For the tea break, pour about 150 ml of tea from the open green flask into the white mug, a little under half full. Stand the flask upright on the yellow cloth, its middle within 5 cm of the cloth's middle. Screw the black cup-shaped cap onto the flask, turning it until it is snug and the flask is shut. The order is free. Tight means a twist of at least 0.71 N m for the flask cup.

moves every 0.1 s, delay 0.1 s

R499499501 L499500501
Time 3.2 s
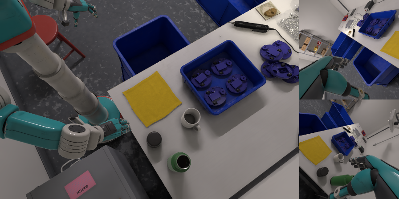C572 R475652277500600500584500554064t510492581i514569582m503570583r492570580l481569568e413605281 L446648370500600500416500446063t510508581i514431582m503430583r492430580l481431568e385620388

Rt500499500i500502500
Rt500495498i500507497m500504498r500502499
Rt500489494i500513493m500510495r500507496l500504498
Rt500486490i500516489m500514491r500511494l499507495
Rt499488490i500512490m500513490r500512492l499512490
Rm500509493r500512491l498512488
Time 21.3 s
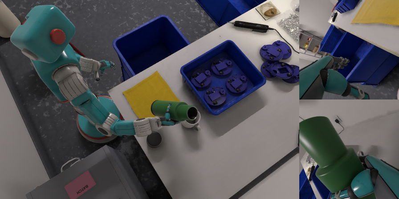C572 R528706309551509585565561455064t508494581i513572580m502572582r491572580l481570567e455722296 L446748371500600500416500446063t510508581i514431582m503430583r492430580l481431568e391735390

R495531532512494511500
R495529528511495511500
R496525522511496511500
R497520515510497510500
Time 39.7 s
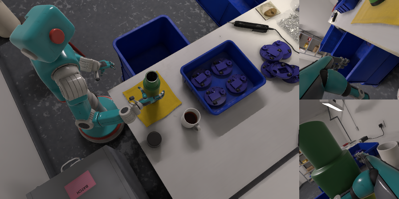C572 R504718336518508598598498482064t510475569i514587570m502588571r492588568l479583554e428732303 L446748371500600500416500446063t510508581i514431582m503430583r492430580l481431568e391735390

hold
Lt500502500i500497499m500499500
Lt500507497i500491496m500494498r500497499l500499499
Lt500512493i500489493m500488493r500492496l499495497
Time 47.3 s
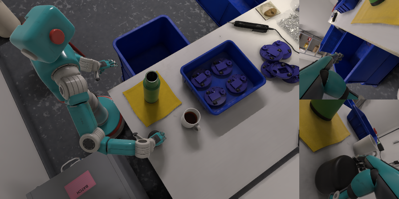C572 R509743282500600501579500562064t510492580i514572581m503570581r492567580l482566569e444710277 L446748371500600500416500446063t510525570i514412570m503412571r492412568l479417555e391735390

R498497501
hold
hold
R499491501500499500500 L502497501498500499500
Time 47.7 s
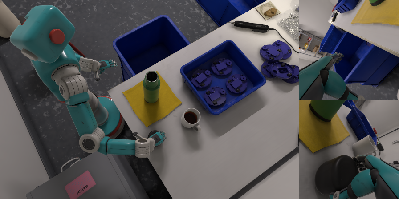C572 R508743282500600501579500562064t510492580i514572581m503570581r492567580l482566569e444710277 L446748371500600500416500446063t510525570i514412570m503412571r492412568l479417555e391735390

R499482503500497500500 L506494501495501498500
R498472508500492500500 L511490501491502496500
R497463513500487500500 L516487501487503494500
R497458517500484500500 L520484502485503493500
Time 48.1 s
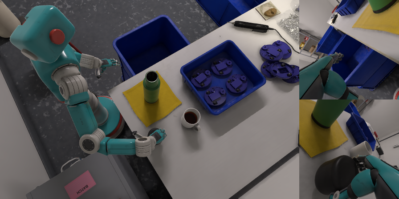C572 R508732285499600501571500570064t510492580i514572581m503570581r492567580l482566569e446706275 L451745371505599488414498449063t510525570i514412570m503412571r492412568l479417555e394735390

R497457519500482500500 L522483502484503493500
R497457520500481500500 L522483502483503493500e514497505
R497456520500481500500 L522483501483503493500e516495513
R497456520500480500500 L522483502484503493500e517493519
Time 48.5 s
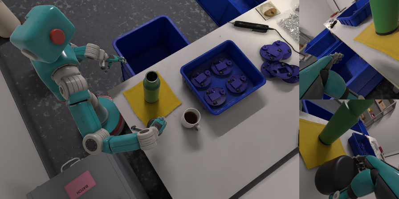C572 R508714293499600500550500587064t510492580i514572581m503570581r492567580l482566569e453698274 L461737371513592464412494453063t510525570i514412570m503412571r492412568l479417555e399734393

R497456520500480500500 L522483502484503493500e517492521
R497457520501481500500 L522483502483503493500e516491521
R497457520501481500500 L522484501483503492500e514490520
R497457519500481500500 L521485500484503492500e513490517
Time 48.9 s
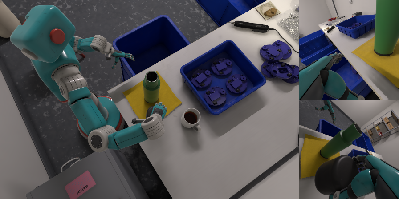C572 R507698301499600500526500596064t510492580i514572581m503570581r492567580l482566569e459689275 L470731371519581445409493459063t510525570i514412570m503412571r492412568l479417555e404731400

R496457520500481500500 L521486498484503493500e512490512
R496462523500481500500 L520487495483503493500e511492507
R496469525500480499500 L519490492483503493500e510493504
R496478528500480500500 L518492489483503493500e510495502
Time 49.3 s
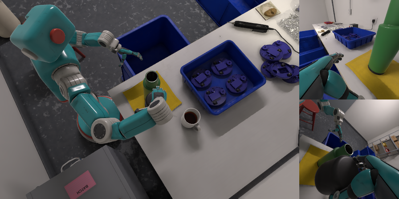C572 R506681310499600500498500600064t510492580i514572581m503570581r492567580l482566569e465672280 L480725369524563426407493465063t510525570i514412570m503412571r492412568l479417555e409727405

R496484532501481500500 L518493487484503493500e511495500
R496491534501483500500 L518494486484504493500
R496496534500485500500 L518494486483504492500
R496501533500487500500 L517494486483503492500
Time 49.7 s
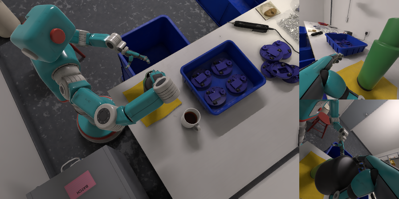C572 R506675325499600500469500595064t510492580i514572581m503570581r492567580l482566569e470661290 L490722362524537410404495472063t510525570i514412570m503412571r492412568l479417555e415725404

R496503530500489500500 L517494486484503493500
R496503523500493500500 L516494487485503494500
R496502515500496500500 L515494488486502494500
R497501507501498499500 L511496491489501495500
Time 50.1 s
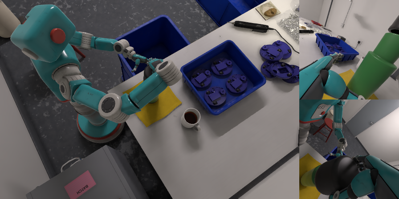C572 R505677335499600499458500591064t510492580i514572581m503570581r492567580l482566569e473659295 L497719356523514404403499477063t510525570i514412570m503412571r492412568l479417555e420723399

L506497494493501497500e509495495
R498500500500500500500 L502498497e506495500
hold
R497499501
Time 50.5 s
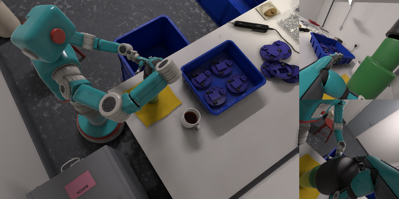C572 R505677336499600500457500590064t510492580i514572581m503570581r492567580l482566569e473659295 L500718354522507403403500478063t510525570i514412570m503412571r492412568l479417555e422722398

hold
hold
hold
hold
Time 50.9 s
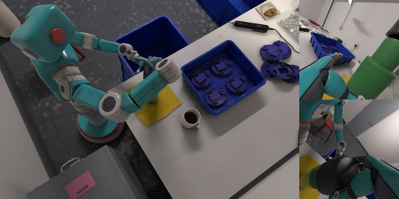C572 R505677336499600500457500590064t510492580i514572581m503570581r492567580l482566569e473659295 L500718354522507403403500478063t510525570i514412570m503412571r492412568l479417555e422722398

L497498500
L497497500
hold
hold
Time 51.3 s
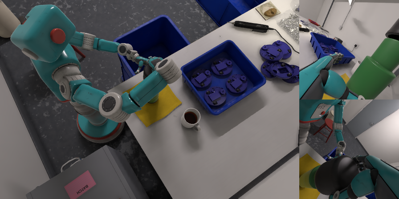C572 R505677336499600500457500590064t510492580i514572581m503570581r492567580l482566569e473659295 L499718354522507403403500478063t510525570i514412570m503412571r492412568l479417555e422722398

hold
R498501502 L499499493t500497502i500502501m500502500r500502501l501500501e504497498
R498503504 L501500485t500494504i500504502m500503501e508495496
R498506505500499500500 L504502476t500496503i500503502m500502501r500501501e512492492
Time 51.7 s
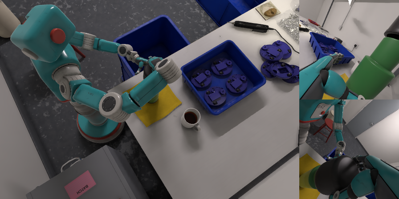C572 R505678337499600500457500590064t510492580i514572581m503570581r492567580l482566569e473659295 L500718351522507403403500478063t510522571i514414571m503414571r492413569l480418555e424721398

R498509505500497500500t501511502i499491503m501497501 L505502471t500501500i500499500m500499500r500499500l500499499e515490488
R498511504500494500500 L504501472t500504497i500497498m500498499r500498499e514489486
R498513502500491500500 L503500477m500498499e512490487
R498516501500487499500 L501499484i500499499e509493491
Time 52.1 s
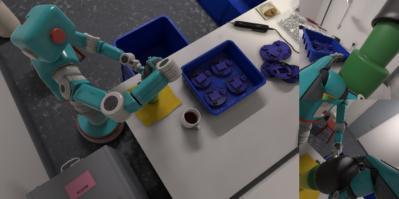C572 R505681338499600500450499587064t511492580i513574580m503570582r492567580l482566569e474660296 L503719340522507403403500478063t510524570i514413570m503413571r492412568l480417554e429717393

R499520500499484499500t498510502 L500498490t500499502i500505504m500505504r500505504l501504505e506496494
R500520500499483500500i500488504 L500498495t500496504i500505504m500505504e503497497
R498516501500483500500 Li500505504m500505504r500505504l501504505e501498498
R497512501500487499500 Li500505504m500505504r500505504l501504504
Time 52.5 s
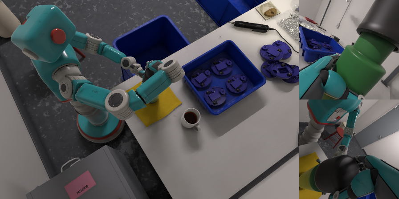C572 R505690338499600500431499572064t510492580i514573580m503570582r492567580l482566569e477662299 L504720337522507403403500478063t510521573i514417574m503417575r492417572l481421559e430716391

R497510501500491499500t500511502i500490503m500499500 Lt500496503i500505503m500505503r500505504l501504504
R497507500500495500500 Lt500493504i500506503m500505503r500506504l501504503
R498504500500497500500 Lt500494504m500502501
R498502500 Lt500496502i500504502m500502501r500506503l500504503
